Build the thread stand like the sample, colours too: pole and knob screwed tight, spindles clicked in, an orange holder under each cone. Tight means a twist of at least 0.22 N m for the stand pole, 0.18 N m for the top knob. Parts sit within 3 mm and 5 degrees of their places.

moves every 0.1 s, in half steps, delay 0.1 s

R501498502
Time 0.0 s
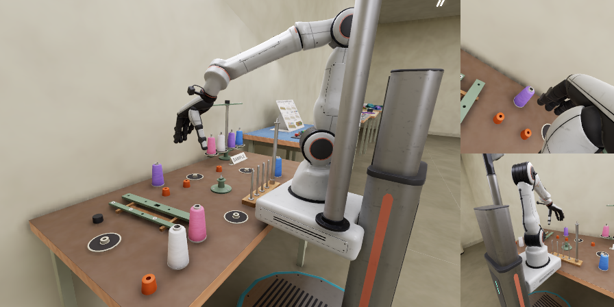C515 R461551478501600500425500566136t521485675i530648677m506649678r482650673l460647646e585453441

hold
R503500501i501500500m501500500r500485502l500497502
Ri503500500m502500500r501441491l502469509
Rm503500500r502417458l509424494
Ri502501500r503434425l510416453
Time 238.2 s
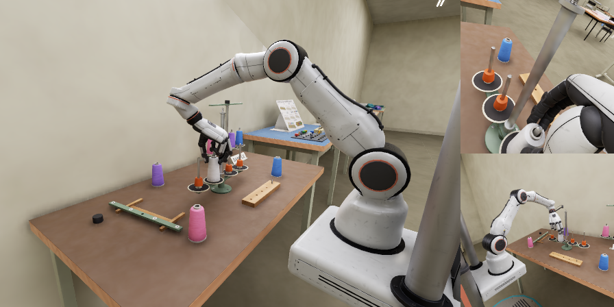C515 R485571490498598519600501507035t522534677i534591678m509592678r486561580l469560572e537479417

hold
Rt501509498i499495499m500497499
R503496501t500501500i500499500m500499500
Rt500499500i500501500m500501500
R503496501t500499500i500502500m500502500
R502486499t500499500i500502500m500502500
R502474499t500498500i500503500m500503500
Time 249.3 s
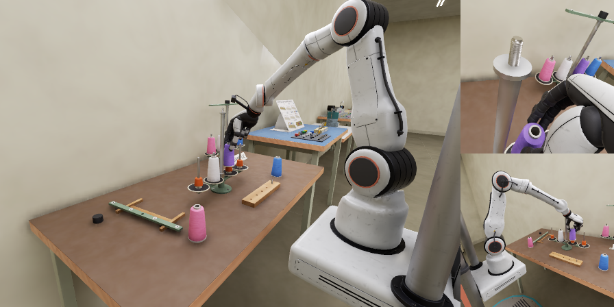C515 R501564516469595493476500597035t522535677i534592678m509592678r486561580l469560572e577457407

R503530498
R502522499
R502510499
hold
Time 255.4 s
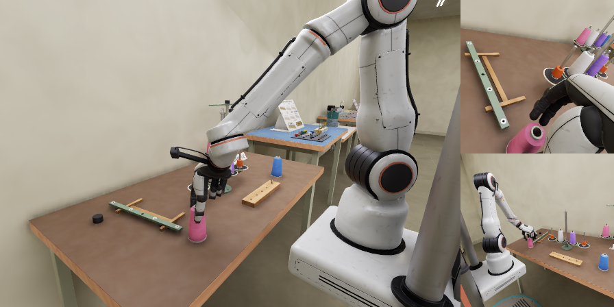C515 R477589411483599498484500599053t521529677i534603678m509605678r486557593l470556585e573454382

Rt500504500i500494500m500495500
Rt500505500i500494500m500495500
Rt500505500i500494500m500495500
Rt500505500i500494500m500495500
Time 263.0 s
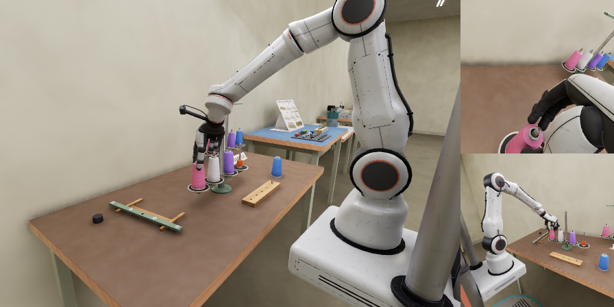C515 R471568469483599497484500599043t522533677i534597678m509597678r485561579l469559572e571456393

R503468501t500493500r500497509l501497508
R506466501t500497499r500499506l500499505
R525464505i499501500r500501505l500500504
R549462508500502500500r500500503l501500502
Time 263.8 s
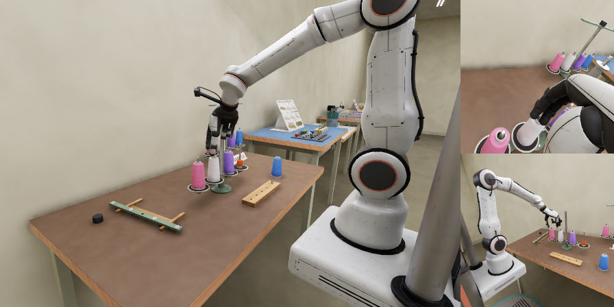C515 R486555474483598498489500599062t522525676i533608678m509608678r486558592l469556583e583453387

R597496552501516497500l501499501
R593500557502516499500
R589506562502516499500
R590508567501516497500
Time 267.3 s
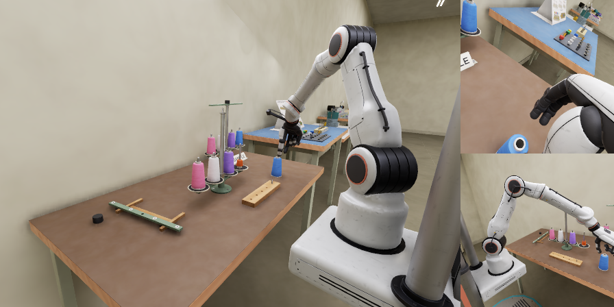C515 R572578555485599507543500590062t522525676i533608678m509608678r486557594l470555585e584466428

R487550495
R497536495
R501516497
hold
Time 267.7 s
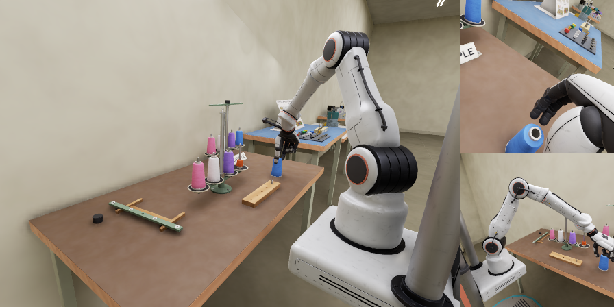C515 R568589554485599507544500590062t522525676i533608678m509608678r486557594l470555585e582469432

hold
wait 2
R499496498t500502501i500496500m500497500
Rt500505501i500494500m500495500
R498496497500498500500t500505500i500494500m500495500
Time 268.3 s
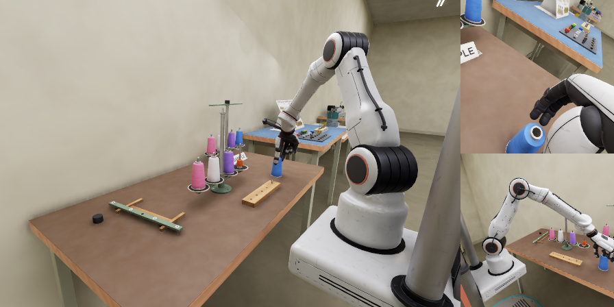C515 R568589554485599507544500590059t522526677i533606678m509606678r486557594l470555585e582469432

Rt500505500i500494500m500495500
Rt500505500i500494500m500495500
Rt499504500i500494500m500495500
Rt499505500i500494500m500495500
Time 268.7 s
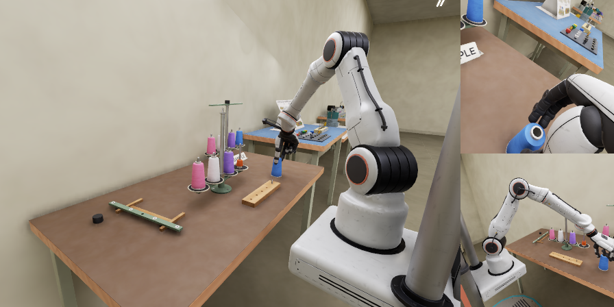C515 R568589554485599507543500590045t522532677i533597678m509600678r486557594l470555585e582469432

Rt500505500i500494500m500495500
Rt500501500i500497500m500495500
Ri500499499m500495500
Rm500495500
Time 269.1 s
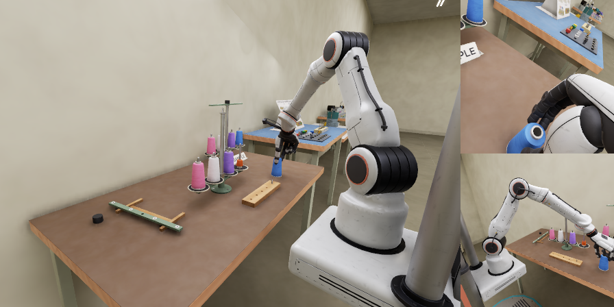C515 R568589554485599507543500590038t521534677i534593679m509593678r486557594l470555585e582469432

Rt501509498i500495499m500499499r500500499l500500499
Rt501514497i499493499m500498498r500500496l500500496
Rt501515497i499493499m500497498l501501496
Rt501513497i499492498r500500496l501501496
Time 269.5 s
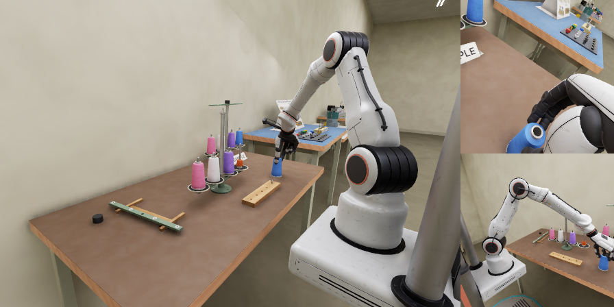C515 R568589554485599507543500590036t521536677i534593679m509593678r486557590l470556581e582469432

Rt501512498r500500496l501501496
Rr500501496
Rr500501496l501501497
R500496500r500501496l500501497
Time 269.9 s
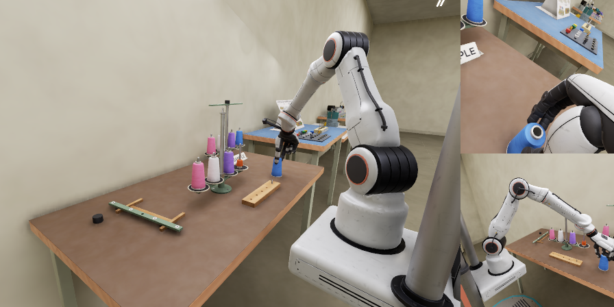C515 R568589553485599507543500590036t521535677i534592678m509593678r486558585l470557577e582469432

R499482498
R496462498r500501496l500501497
R484438494502498499500t502513497m500495498
R469424487500496500500t502514497r499502498l500501498
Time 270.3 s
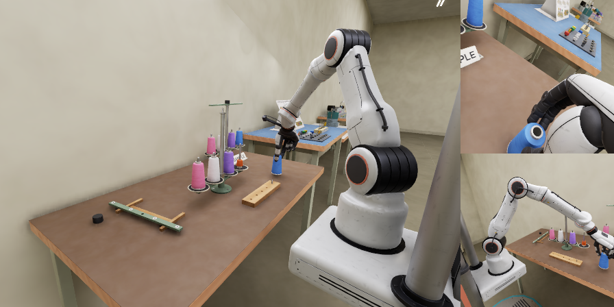C515 R567584554485599507543500590036t521536677i534593678m509593678r486558581l469558574e582467430

R453416481500494500500t502516497i499491498m500494498r499502499l500501499
R444416478500494500500t502517496i499490498r499502499
R437418475500494500500
R436418474498494501500i498490497r500501499
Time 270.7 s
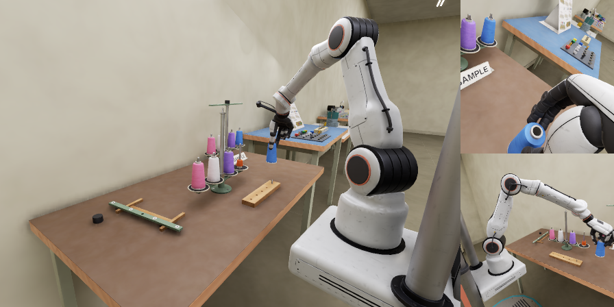C515 R557566550485599507540499592035t521536677i535593679m509593678r486560580l469559572e581463422

R435418472t503516496
R436418474498496501500
R436420474
R435422472498496501500
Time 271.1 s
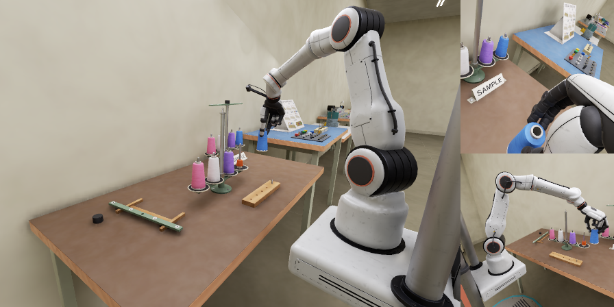C515 R542548544484599507537500593035t521536677i534593678m509593678r486561579l469559572e579459414

R429426471
R423436473499502503500
R416460473499506503500
R417488475498510501500
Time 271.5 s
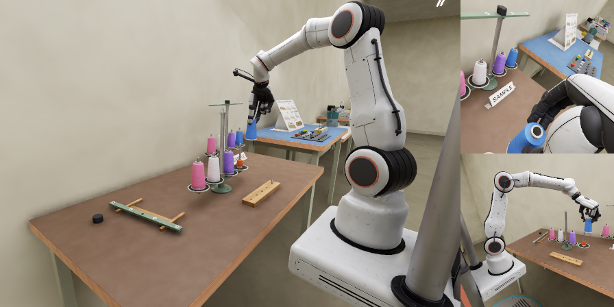C515 R526534538484598507538500593035t521536677i534593678m509593678r486561579l469559572e577458410

R438514484500510500500
R465526492500508500500
R491518497
R499504498499500503500
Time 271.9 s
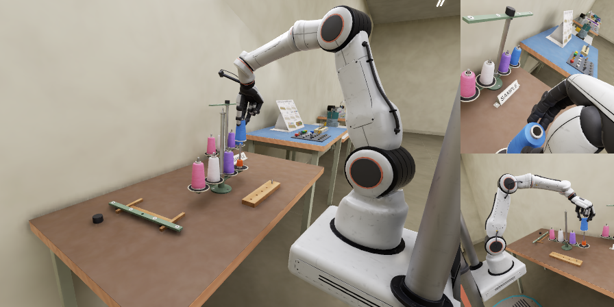C515 R514537536485599508544500590035t522536677i534593678m509593678r486561579l469559572e570460412

hold
hold
R503514498501500502500
R508532497501500504500
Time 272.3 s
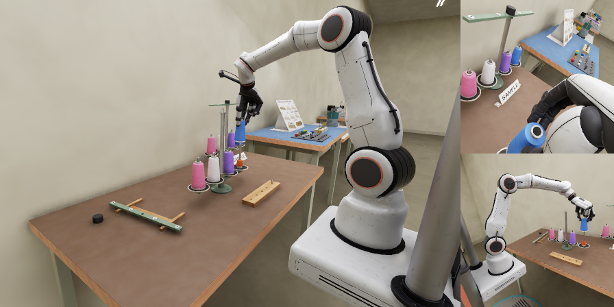C515 R515538536483598508544500590035t522536677i534593678m509593678r486561579l469559572e571460412

R506550498
R504558499
R502566499
R503566498
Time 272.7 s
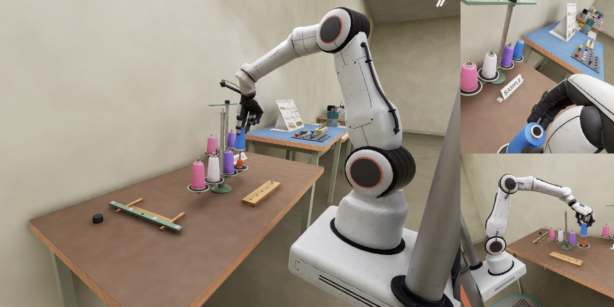C515 R515549536482598508544501590035t522536677i534593678m509593678r486561579l469559572e571461413

R503568498
R503564498
R502550499
R501538497
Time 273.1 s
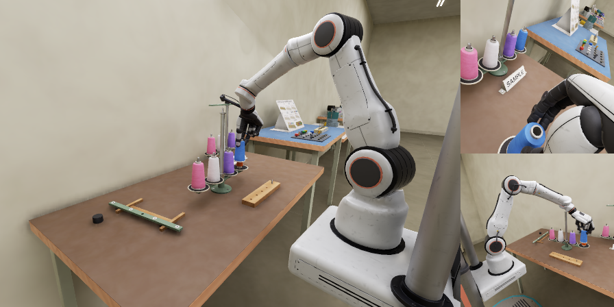C515 R515564536482598508544501590035t522536677i534593678m509593678r486561579l469559572e569463417

R501528497
R502522499
R502510499
hold
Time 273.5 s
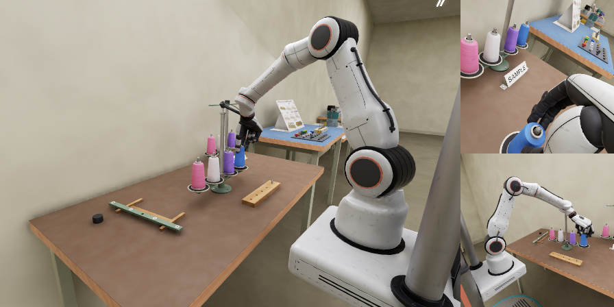C515 R515571536482598508544501590035t522536677i534593678m509593678r486561579l469559572e567464419

hold
hold
R502500499503500498500
R502504499505500497500
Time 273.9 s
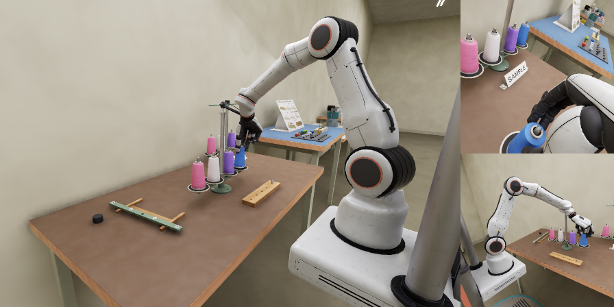C515 R515570536482598508544500590035t522536677i534593678m509593678r486561579l469559572e567464419

R501506497503500498500
R501504497
hold
R500498500
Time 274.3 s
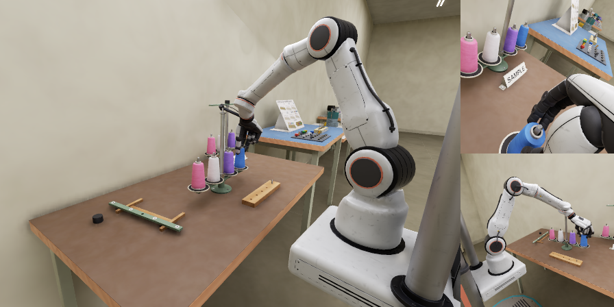C515 R516572536484598510544498590035t522536677i534593678m509593678r486561579l469559572e567464419

hold
R502498499
hold
hold
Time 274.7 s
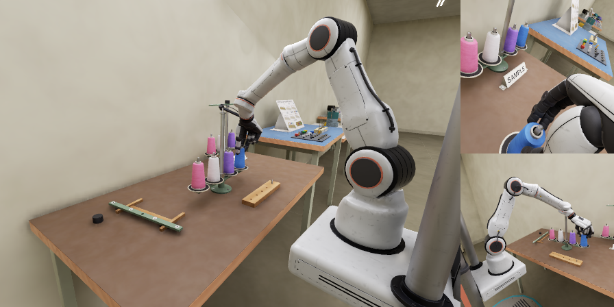C515 R515572536484598510544498590035t522536677i534593678m509593678r486561579l469559572e566464419

hold
R503498498
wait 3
Rt501508499i499495499m500497499
R502496499t500499500i500499500m500499500
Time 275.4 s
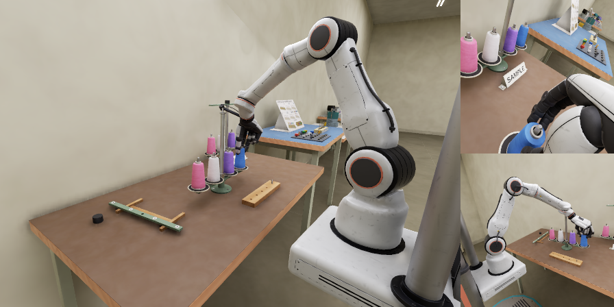C515 R516572536484598510544498590035t522536677i534593678m509593678r486561579l469559572e567464419

Ri500501500m500501500
R502496499t500499500i500502500m500502500
R502486499t500499500i500503500m500503500
R501472497t500498500i500503500m500503500
R501466497t500493500i500510500m500509500r500498505l501498504
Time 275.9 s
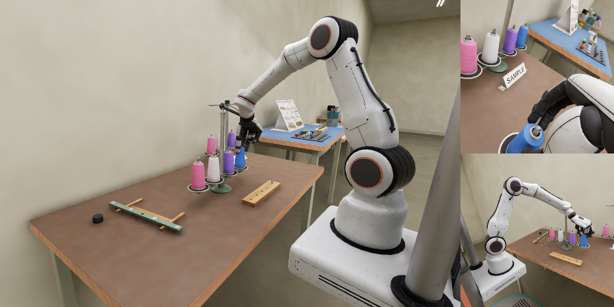C515 R516569536483598511544498590042t521533677i534596679m509596678r486561579l469559572e567464418

R501468497t500490500i500512500m500512500l500498504
R502468499499500498500t500494500i500509499r500496506l501497508
R499464496r500499507l500499505
R496458481499504498500r500499506l500500504
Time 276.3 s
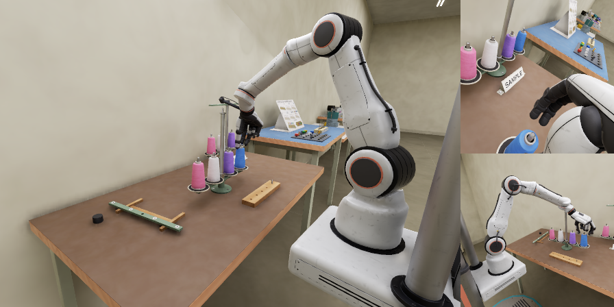C515 R516563536484598510544498590061t521525677i534608678m509607678r486557586l469556579e568463417

R492456460498508497500r500501505l501500502
R484466428497508495500r500500503l501500502
R479482403497504495500r500500503l501500502
R477500392497502495500l500500502
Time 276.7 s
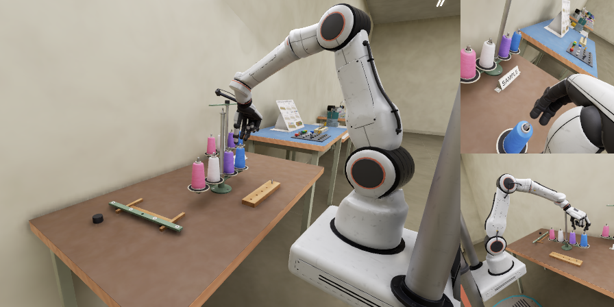C515 R513555524487599510548498588062t521525677i534608678m509608678r486557592l470556582e569460410

R477510389497502495500l500499502
R475518393
R472522393495500496500
R470526392l501500500
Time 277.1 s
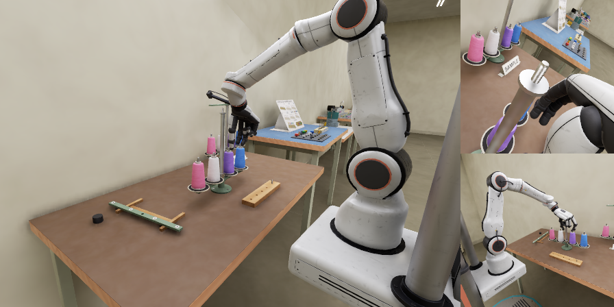C515 R507558498490599509549497587062t521525677i534608678m509608678r486557594l469555585e573456397

R467528396495500496500
R464530401
R459534402493500497500
R454534405
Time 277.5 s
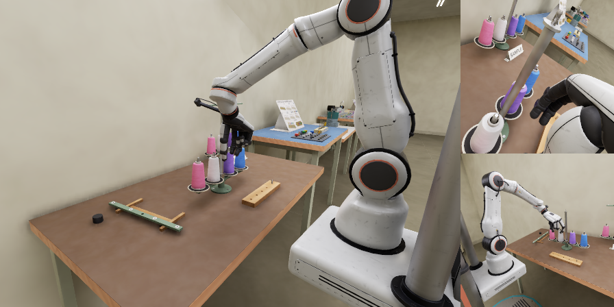C515 R500563478492599508549496587062t521525677i534608678m509608678r486557594l470555585e572455393

R451536408495500496500
R445538409
R438540414494500499500
R434542419494500499500
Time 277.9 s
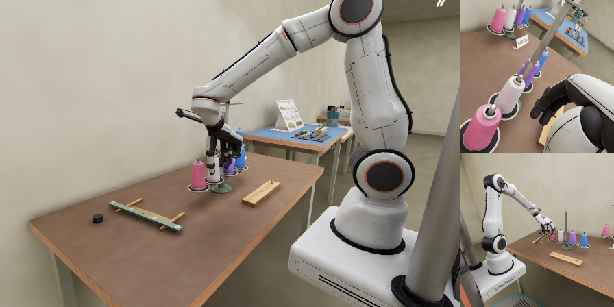C515 R487572456495600507550497586062t521525677i534608678m509608678r486557594l470555585e563458391

R429542425496500498500
R423542431496500498500
R419544439494500499500
R415544447494500499500
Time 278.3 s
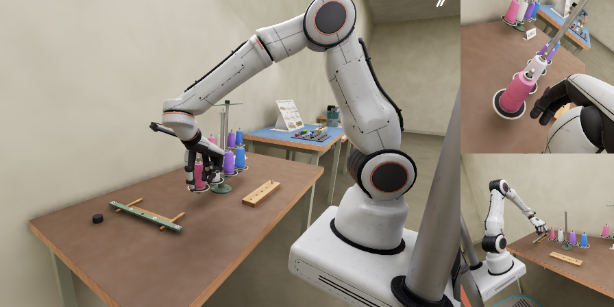C515 R471581441498600505551497586062t521525677i534608678m509608678r486557594l470555585e547465390

R411544455494498499500
R407544464
R403544472497498499500
R404542484497498499500
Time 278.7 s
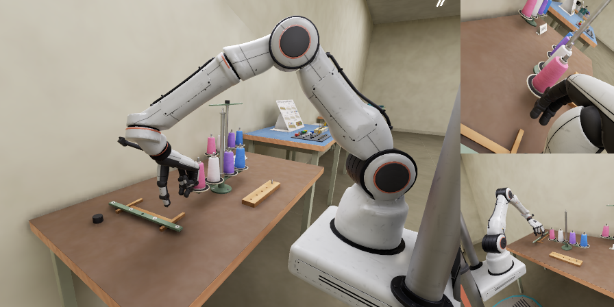C515 R450591432500600503550497586062t521525677i534608678m509608678r486557594l470555585e528478389

R409542492497498499500
R428534501497496499500
R450526505496494501500
R476514504
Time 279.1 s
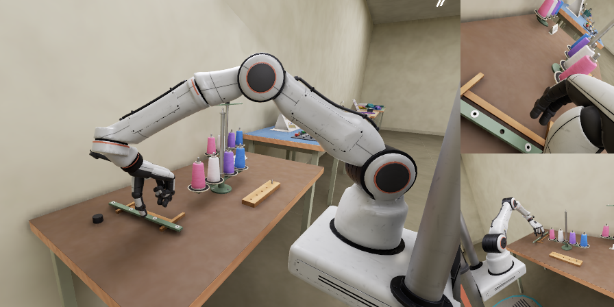C515 R435598431503600502549497587062t521525677i534608678m509608678r486557594l470555585e517491389

hold
hold
hold
hold
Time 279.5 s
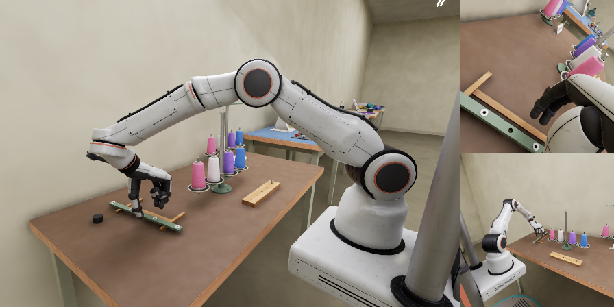C515 R433599431502600500548499588062t521525677i534608678m509608678r486557594l470555585e515494390

hold
R501498502
R502498503
R502498503
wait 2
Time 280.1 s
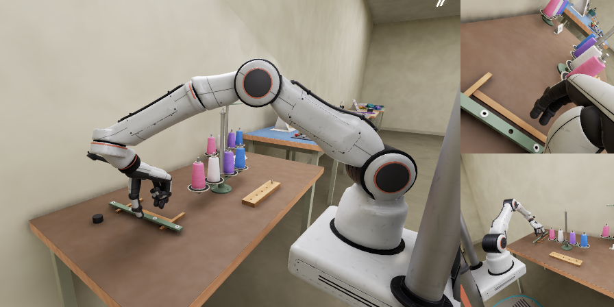C515 R433599432501600500548499588062t521525677i534608678m509608678r486557594l470555585e515494390

hold
R496514501t500506500i499495500m500494500
R491528501t500512500i499489500m500489500
R496534501t500512500i500489500m500488500
R500526500t500501500i500498500m500499500
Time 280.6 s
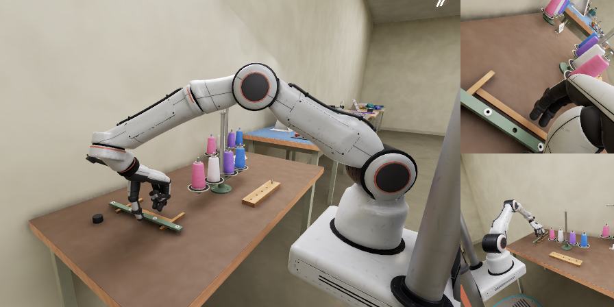C515 R432603432502600500548499588050t521531677i533603678m509602678r486557594l470555585e514497390

R503514501t500504499i500499500m500498499r500500499l500500499
Rt500501500i500498500m500497500r500500499l500500501
Rt500504500i500497500r499500500l500500501
Rt500503500i500496500m500497500r500500501
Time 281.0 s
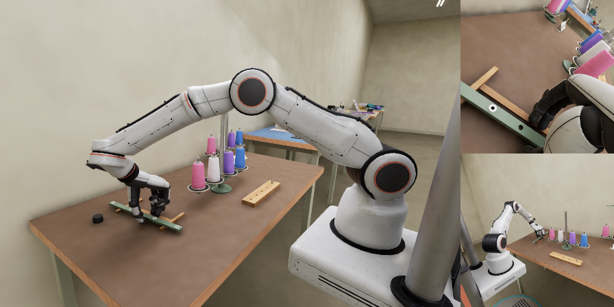C515 R431607432501600501548499588038t521537676i533598678m509596677r486557593l470555584e513499390

Rt500502500i500499500m500499500r500500501l500500499
R503502498498498501500t501509498i500496499m500496499r500500498l501500498
Rt501519495i499491498m499491497r500500496l501500496
R501502497t502528491i498485496m499486495r500500496l501501496
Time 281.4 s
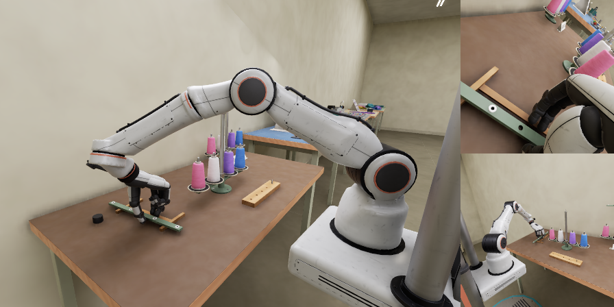C515 R431607432501600501547499588031t522541676i534596678m509593678r486557594l470555584e513499390

R502502499498500501500t502522492r500500496l501501496
Ri499491498m500487496r500500496l501501496
Rt502519494i499491498r500501496
Ri499490497m499487495r500501496l500501497
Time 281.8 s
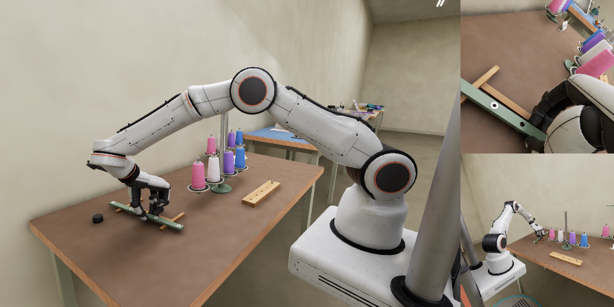C515 R431607432501600500547500588014t522552674i533588676m509588676r486557587l470557578e513498390

Rt502521493i499489497m499486495r500501496l500501497
R502500499t502522492r500501496l500501497
hold
Rr499501497l500501498
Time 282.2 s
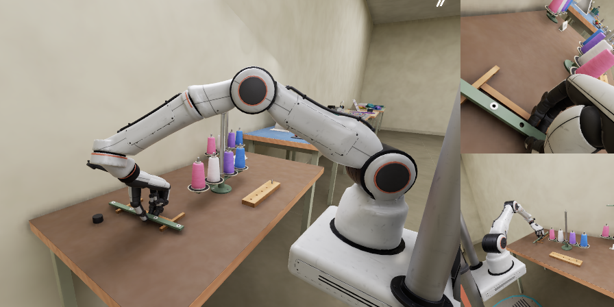C515 R431607432501600500547500588014t522552674i533587677m509587677r486558582l470558574e513498390

hold
Rr499502498
hold
hold
R503486501
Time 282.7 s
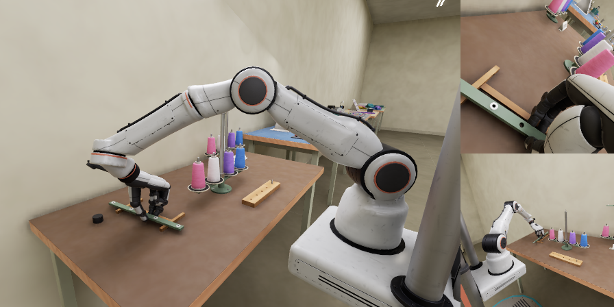C515 R431607432501600500547500588014t522552674i533587677m509587677r485560580l469559573e513498390

R504468502498496501500
R508450509499490503500
R515436519501486502500
R525426529500480500500
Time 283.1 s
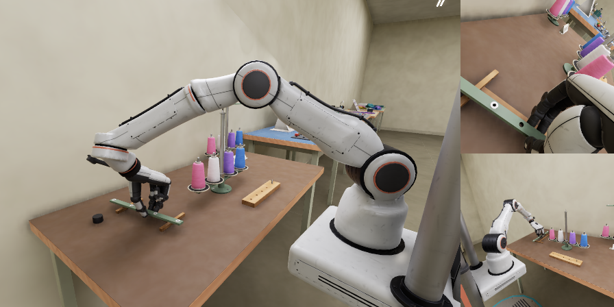C515 R432601432500600499544500590014t523552674i533588677m509586677r485560580l469559573e516494390

R532416536500474500500
R540408540500472500500
R546404541500470500500
R550404541502468499500
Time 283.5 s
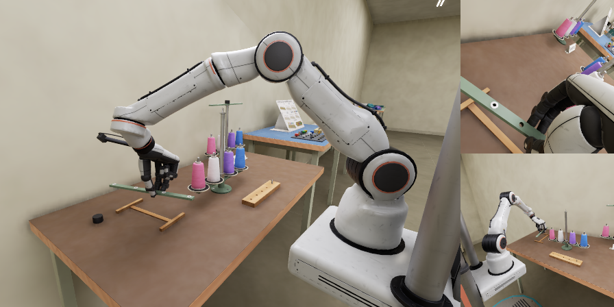C515 R438584440500600499526501596014t523551674i533587677m509586677r485560580l469559573e528478392

R550408541503468501500
R553406541501466502500
R556408542500466500500
R557408544502468499500
